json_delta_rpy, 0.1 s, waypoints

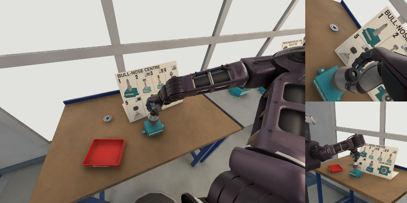R 437 -155 158, -1 -1 -100, 93 37 -2, 34, tips 13 16 105, 20 63 105, 5 62 105, -8 34 55, -18 33 50. Base. Camera 128 -33 526, 69 -26 -67, -36 -93 0

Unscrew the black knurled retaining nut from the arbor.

{"arm": {"position": {"x": 0.8, "y": 0.0, "z": 0.0}, "rotation": {"roll": 0.3, "pitch": -0.6, "yaw": -17.3}, "grip": 0.43, "thumb": {"thumb_x": -0.1, "thumb_y": -0.6, "thumb_z": 0.0}, "index": {"index_x": 0.2, "index_y": 1.6, "index_z": 0.3}, "middle": {"middle_x": 0.0, "middle_y": -0.1, "middle_z": 0.0}, "ring": {"ring_x": -0.1, "ring_y": 0.0, "ring_z": 0.1}, "little": {"little_x": -0.2, "little_y": 0.4, "little_z": -0.8}}, "base": {"forward": -0.1, "left": 0.1, "turn_left": 0.0}}
